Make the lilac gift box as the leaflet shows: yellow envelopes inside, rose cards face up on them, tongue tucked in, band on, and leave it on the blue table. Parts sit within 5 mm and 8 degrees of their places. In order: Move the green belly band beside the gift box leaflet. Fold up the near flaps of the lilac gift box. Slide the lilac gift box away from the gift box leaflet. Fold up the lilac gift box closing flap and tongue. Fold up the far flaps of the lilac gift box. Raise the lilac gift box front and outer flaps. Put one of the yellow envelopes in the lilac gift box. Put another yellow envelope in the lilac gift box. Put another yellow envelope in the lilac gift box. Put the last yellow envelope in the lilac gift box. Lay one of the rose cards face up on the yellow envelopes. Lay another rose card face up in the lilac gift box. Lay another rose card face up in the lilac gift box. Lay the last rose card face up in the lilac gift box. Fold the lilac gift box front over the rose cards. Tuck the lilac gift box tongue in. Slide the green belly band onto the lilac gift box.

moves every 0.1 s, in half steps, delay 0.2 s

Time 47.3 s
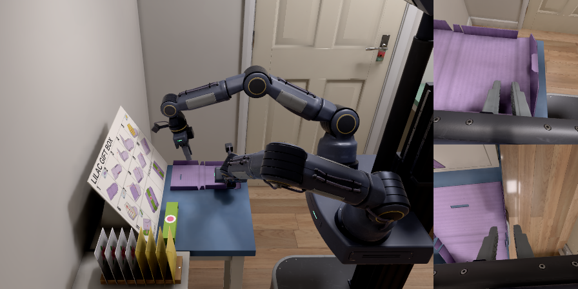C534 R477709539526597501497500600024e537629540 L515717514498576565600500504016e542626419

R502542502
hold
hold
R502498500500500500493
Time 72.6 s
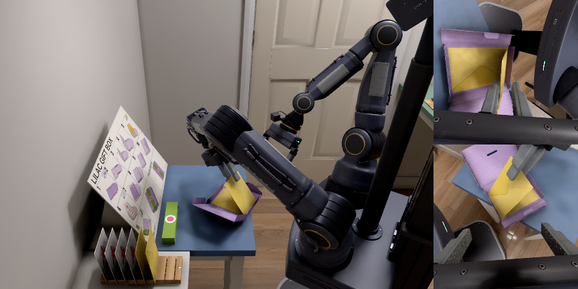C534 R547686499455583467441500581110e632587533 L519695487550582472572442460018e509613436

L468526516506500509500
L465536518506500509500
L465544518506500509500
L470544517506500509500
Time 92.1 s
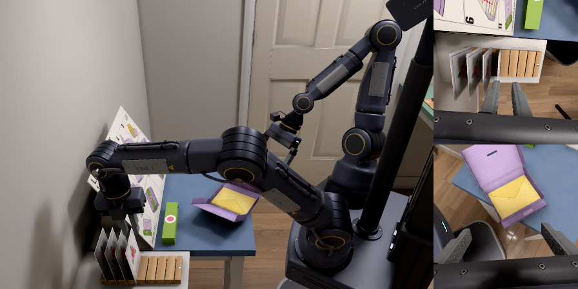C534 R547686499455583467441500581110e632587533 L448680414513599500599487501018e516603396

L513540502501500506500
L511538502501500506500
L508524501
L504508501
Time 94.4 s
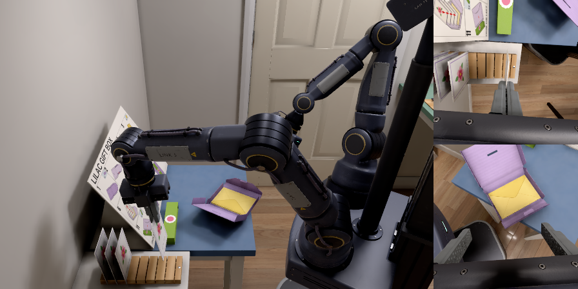C534 R547686499455583467441500581110e632587533 L468672421518598499598482498000e528594395

L591482629495538483500e473508545
L591484631495538483500
L593490628497538480500
L590510625494532479500
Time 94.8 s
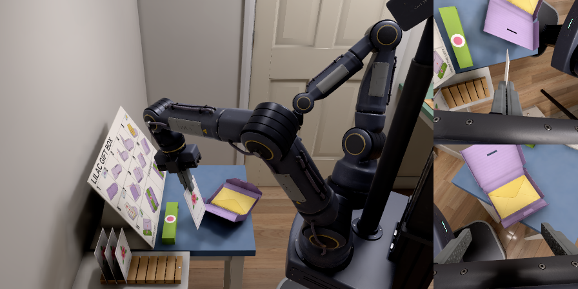C534 R547686499455583467441500581110e632587533 L488666446530595490592469476000e528593401

L589538619492522477500
L581564604490512479500
L572578589492504479500
L554572566493500485500
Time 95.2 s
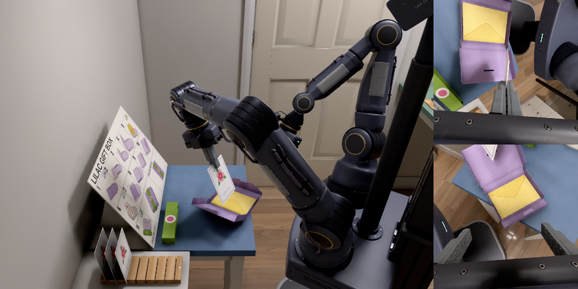C534 R547686499455583467441500581110e632587533 L505668471539589478579455459000e520598418

L536552543496498489500
L520532525497498494500
L508512509
hold
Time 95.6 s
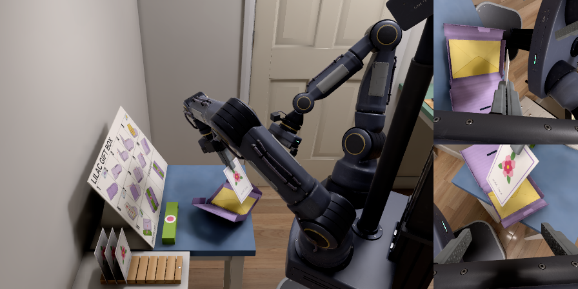C534 R547686499455583467441500581110e632587533 L517682487549583472572444460000e513607433

hold
hold
hold
hold
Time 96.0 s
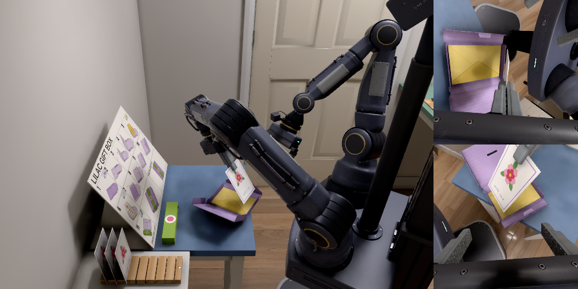C534 R547686499455583467441500581110e632587533 L518684488550582472572443460000e513608435

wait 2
L503524495
L505548493
L507554491
L507542495
L506524497
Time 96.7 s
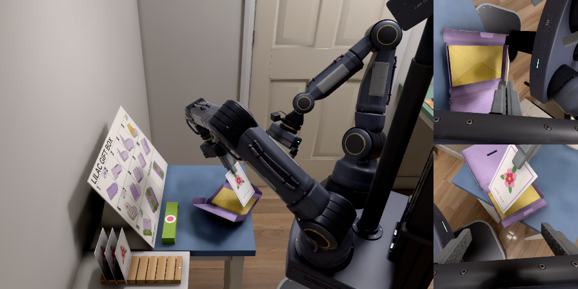C534 R547686499455583467441500581110e632587533 L518689487550582472572443461000e512610435

L504510497500500500518
L502502498
hold
hold
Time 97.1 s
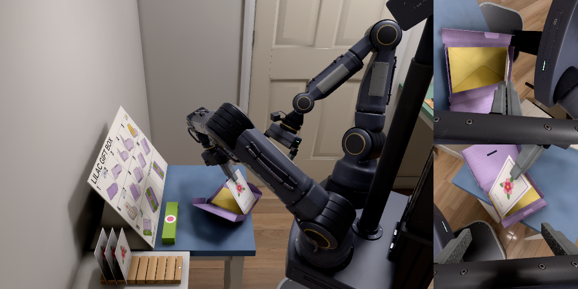C534 R547686499455583467441500581110e632587533 L519695487550582472572443460000e510612436

hold
hold
L500500500
L491506506503500504500
L480516512505500507500
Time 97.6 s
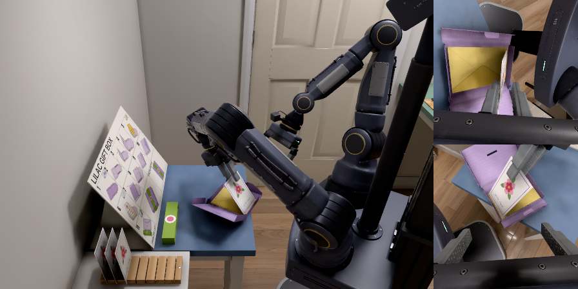C534 R547686499455583467441500581110e632587533 L519695487550582472572443461018e510612436

L468528516506500509500
L465536518506500509500
L467542518506500509500
L470544517506500509500
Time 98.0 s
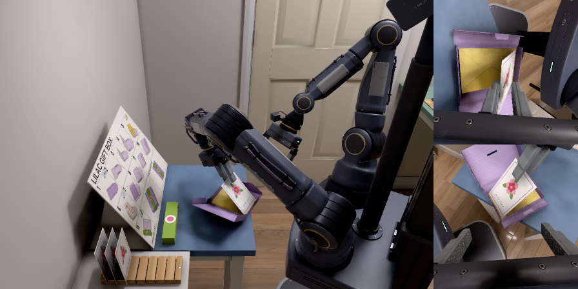C534 R547686499455583467441500581110e632587533 L515698489547584474574447459018e510613437

L478544512506500509500
L481538509503500508500
L483520509503500506500
L481500509
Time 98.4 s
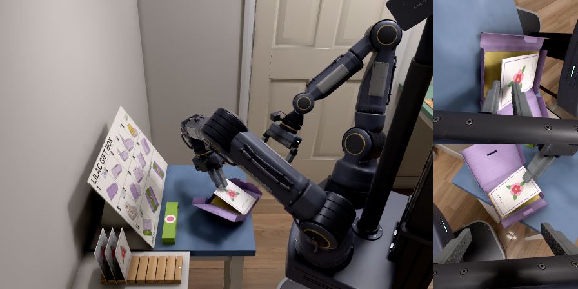C534 R547686499455583467441500581110e632587533 L509707492542588477577453457018e507618441

L489494506
hold
hold
hold
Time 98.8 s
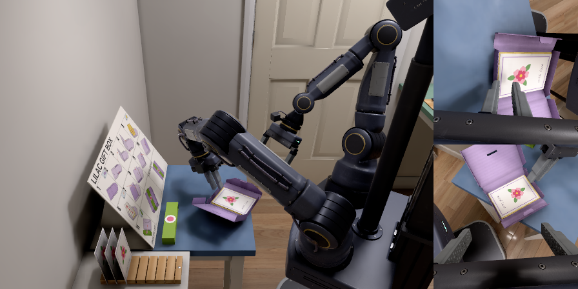C534 R547686499455583467441500581110e632587533 L505709494540589478578455457018e507620442

L493446471501492504500
L484396440502486510500
L473376413504482513500
L466392398504482511500
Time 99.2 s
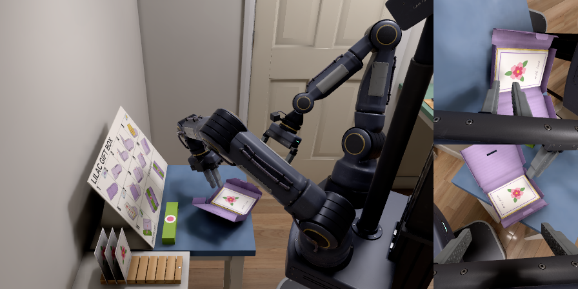C534 R547686499455583467441500581110e632587533 L504703491539590480580456459018e507618440

L452418384502480512500
L442444376502482512500
L435458369502482512500
L435466367502482512500
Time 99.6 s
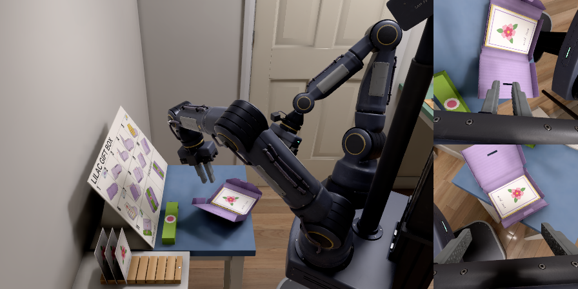C534 R547686499455583467441500581110e632587533 L496683470532594487589465470018e516601419

L433468365502482512500
L431470368502484512500
L418478378502484512500
L402488391502482514500
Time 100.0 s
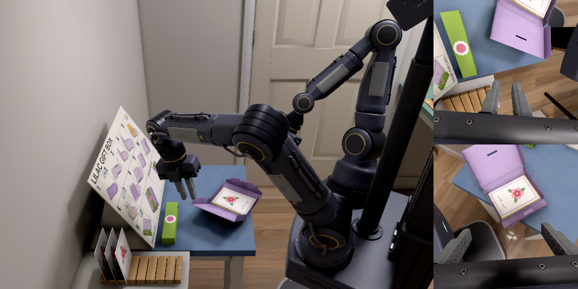C534 R547686499455583467441500581110e632587533 L483676442526596493594473481018e525594402

L383502410502480514500
L373512430502482514500
L372522449502484512500
L386524464502486510500
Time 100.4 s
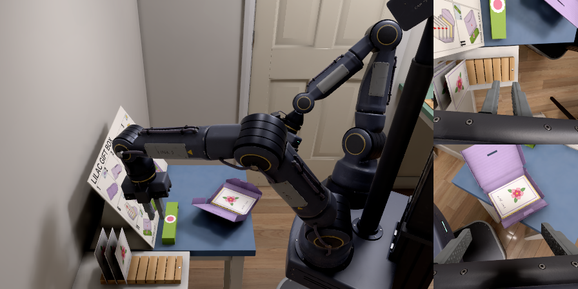C534 R547686499455583467441500581110e632587533 L461675421518598497598482493018e524596396

L419526477501490508500
L451530488501494506500
L486534498501498506500
L502540502501500506500
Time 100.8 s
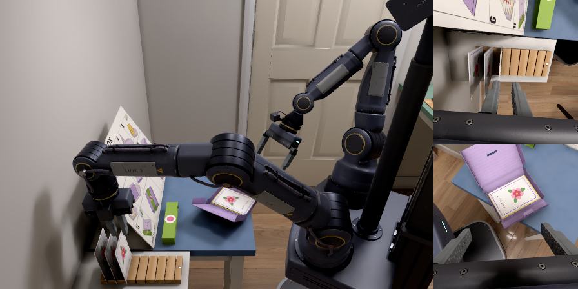C534 R547686499455583467441500581110e632587533 L441680413512599500599488501018e510608398

L511542502499500506500
L511538502499500506500
L509524503
hold
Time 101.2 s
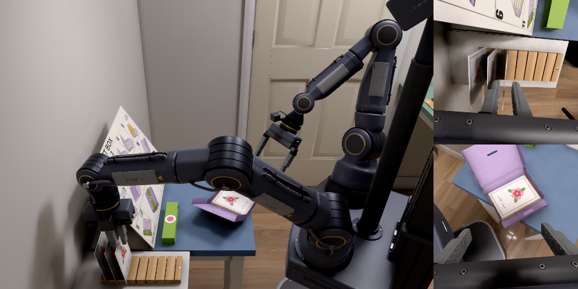C534 R547686499455583467441500581110e632587533 L441689413509600500600491502018e509610397

hold
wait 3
L504496501
hold
hold
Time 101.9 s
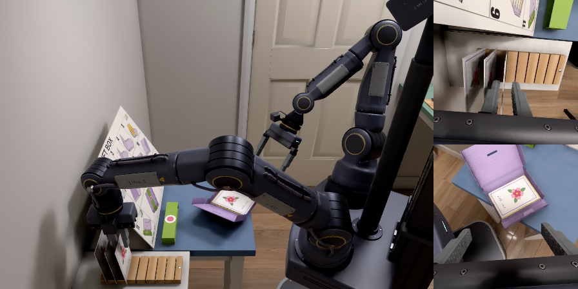C534 R547686499455583467441500581110e632587533 L441691414507600500600493502018e510609397

hold
L502498500500500500482
hold
hold
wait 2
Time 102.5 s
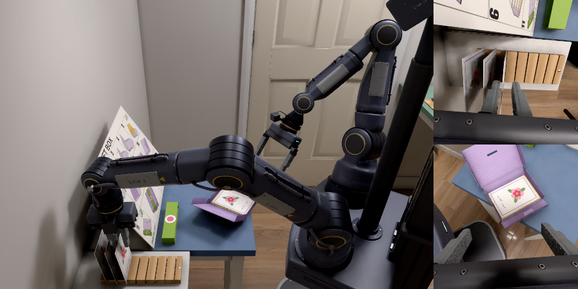C534 R547686499455583467441500581110e632587533 L441691414508600500600492502018e510609397

hold
L502494500
L500468500
L507438503
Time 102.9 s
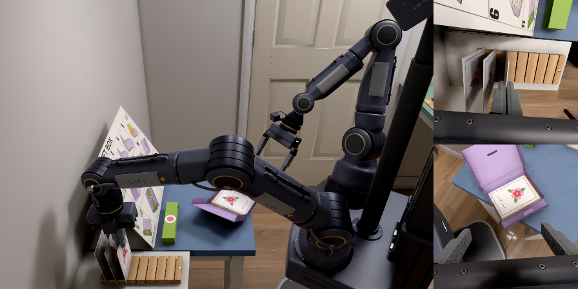C534 R547686499455583467441500581110e632587533 L441691414507600500600493502000e510609397

L554428509501500494500
L606432516500500488500
L637438530499500484500
L638444546499502482500
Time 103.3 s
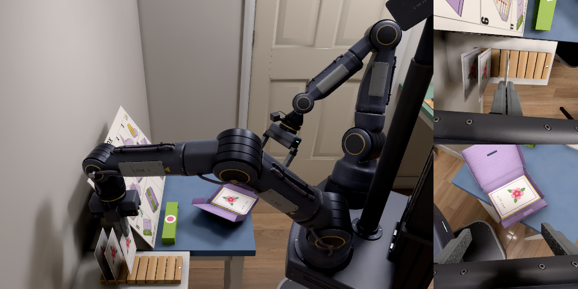C534 R547686499455583467441500581110e632587533 L447680415510599500599490502000e514605397

L625456570499514482500
L611466591497528480500
L595476608495536481500
L589482619495536483500
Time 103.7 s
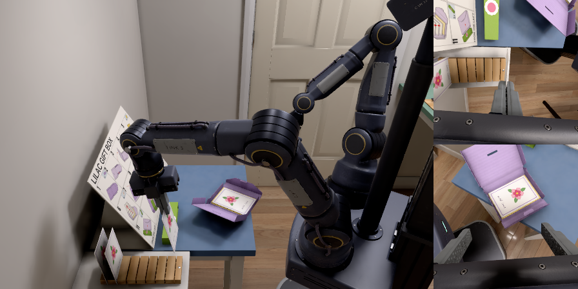C534 R547686499455583467441500581110e632587533 L473669426521598498598479496000e529593395

L586484623497536482500e475510543
L585484617497536482500
L585494619497536482500
L585506617495534483500
